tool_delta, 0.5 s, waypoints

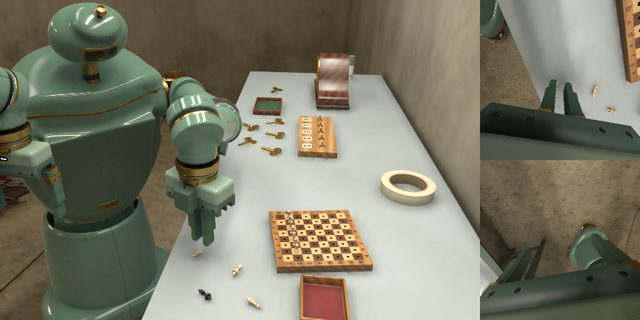R -373 400 601, 0 100 0, -97 0 22, 110. L -68 444 575, 0 100 2, 81 1 -58, 15. Camera 1283, 0 46 89, 100 1 0

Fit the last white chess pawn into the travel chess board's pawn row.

R500500500 L497499506499499512499
